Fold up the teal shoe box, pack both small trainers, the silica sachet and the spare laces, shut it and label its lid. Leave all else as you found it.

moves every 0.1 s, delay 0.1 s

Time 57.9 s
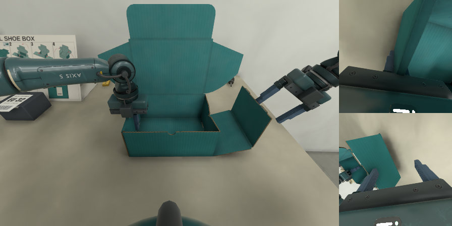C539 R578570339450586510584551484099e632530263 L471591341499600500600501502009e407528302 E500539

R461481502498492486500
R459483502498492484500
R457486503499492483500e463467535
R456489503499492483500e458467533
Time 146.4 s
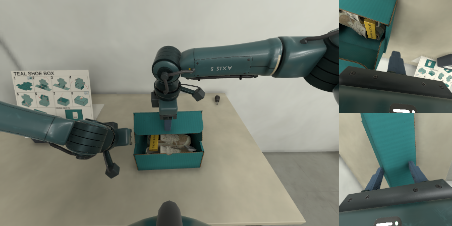C539 R501582342498597526507526404065e574519310 L459597336500581559401506491000e395521291 E500539

L501489560483507480500
L503503559485507480500
L503522552486507481500
L503536547487507481500
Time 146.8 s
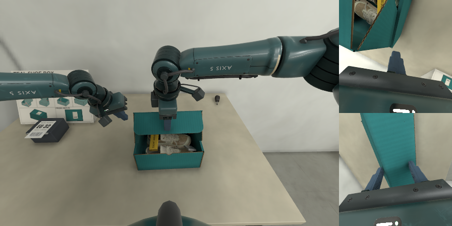C539 R500582342498597525507526404066e574519310 L458594361529588537406533495000e390524288 E500539

L505541540489506483500
L508539534490505486500
L515534526491504489500
L526530516494503493500
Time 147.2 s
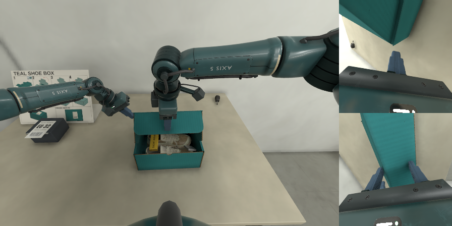C539 R500582342498597525507525404066e574519309 L460610378551583520416553495000e400543299 E500539

L534525507497502496500
L537520501
L532515498
L519509494
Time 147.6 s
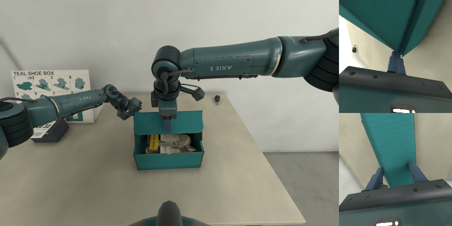C539 R500582342498597525507526404066e574519309 L474619381557581516419558494000e413552306 E500539

L508503492
L501501495
hold
hold
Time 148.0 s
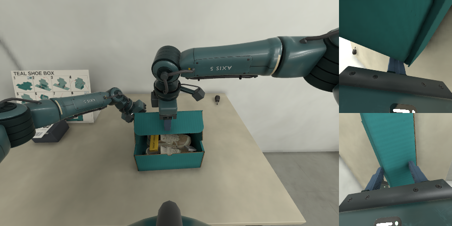C539 R500582342498597525507525404066e574519309 L477621379556581516419558495000e414553306 E500539

R497511500500501500500
R495522501 L501501499
R495528501
R497529502
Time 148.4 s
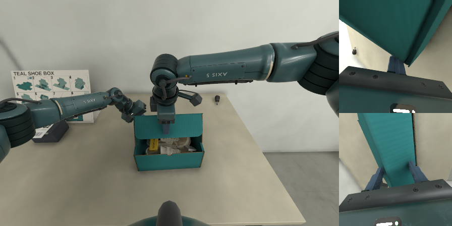C539 R499588342499597525506525403066e573521310 L477621379556581516418558495000e414553306 E500539

R499528502
R500526503
R500523503e497508502
R500521501
